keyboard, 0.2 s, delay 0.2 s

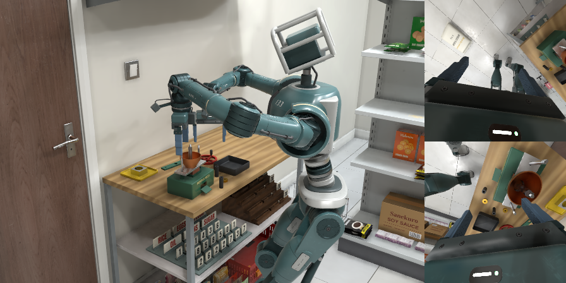R -12 672 1804, 0 100 0, -100 0 -3, 109. L -101 550 1418, 0 100 0, 11 0 99, 110. Base. Camera 904, 0 35 93, 100 0 0

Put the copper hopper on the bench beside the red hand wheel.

R> a28 f13 s2 e11
